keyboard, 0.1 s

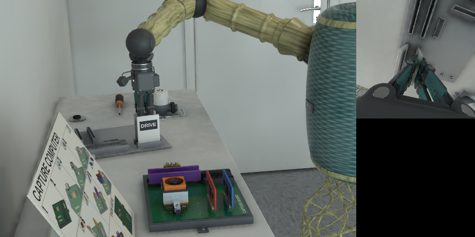R -121 531 1651, 1 100 0, -32 0 95, 6. Camera 626, -1 31 95, 100 3 0

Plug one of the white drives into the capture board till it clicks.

> r10 x6
